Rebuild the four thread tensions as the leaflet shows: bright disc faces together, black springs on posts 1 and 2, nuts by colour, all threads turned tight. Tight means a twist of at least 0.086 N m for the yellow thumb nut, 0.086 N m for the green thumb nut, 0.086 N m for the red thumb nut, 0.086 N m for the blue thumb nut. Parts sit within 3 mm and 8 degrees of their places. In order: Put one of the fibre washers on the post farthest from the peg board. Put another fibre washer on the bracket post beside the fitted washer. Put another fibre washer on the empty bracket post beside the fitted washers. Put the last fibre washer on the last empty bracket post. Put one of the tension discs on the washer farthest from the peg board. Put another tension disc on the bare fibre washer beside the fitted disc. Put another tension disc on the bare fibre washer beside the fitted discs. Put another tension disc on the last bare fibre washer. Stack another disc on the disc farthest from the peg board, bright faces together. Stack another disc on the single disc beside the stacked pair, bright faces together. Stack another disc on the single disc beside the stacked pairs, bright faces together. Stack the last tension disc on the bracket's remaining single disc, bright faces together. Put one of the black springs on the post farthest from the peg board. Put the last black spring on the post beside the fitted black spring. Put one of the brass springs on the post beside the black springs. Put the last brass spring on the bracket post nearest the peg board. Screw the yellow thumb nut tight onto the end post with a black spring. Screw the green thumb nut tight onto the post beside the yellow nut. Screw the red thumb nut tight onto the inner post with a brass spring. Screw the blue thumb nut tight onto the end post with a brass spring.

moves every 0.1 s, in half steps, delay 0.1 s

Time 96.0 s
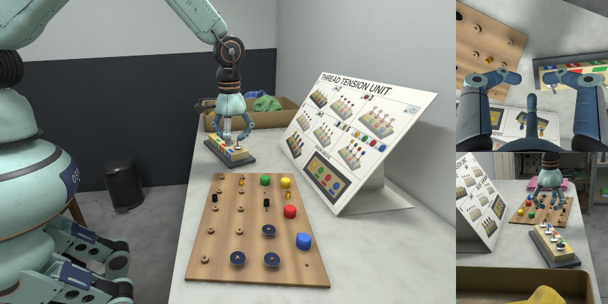C525 R501563395500600500520500598038t500473632i524514633m476514633e439440387

R530510382498506499500
R529512379498506499500
R528514380498508499500
R528516383500506500500
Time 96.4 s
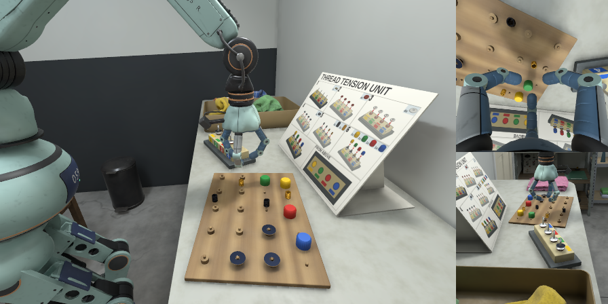C525 R508566369500600500525500597038t500473632i524514633m476514633e444444374

R529518379500506500500
R528520380498506499500
R526522387498506499500
R523528399498506499500
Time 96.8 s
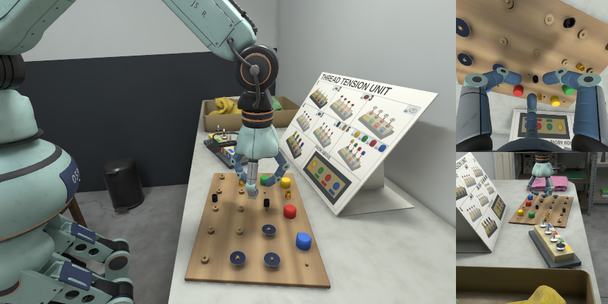C525 R513570346500600500528500596038t500473632i524514633m476514633e447451364

R519532420498506499500
R512530455498506499500
R506526480
R502516497
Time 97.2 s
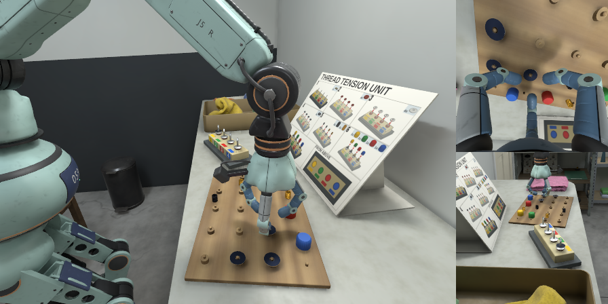C525 R517576331499600500532500595038t500473632i524514633m476514633e451461354

R500508500
hold
R500502500
hold
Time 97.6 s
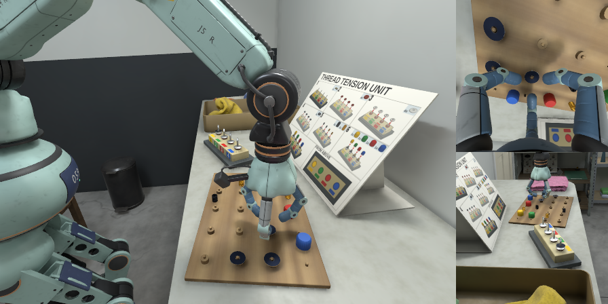C525 R517578331500600500532500595038t500473632i524514633m476514633e451462354

hold
hold
R500508500
R500516500
R502522501
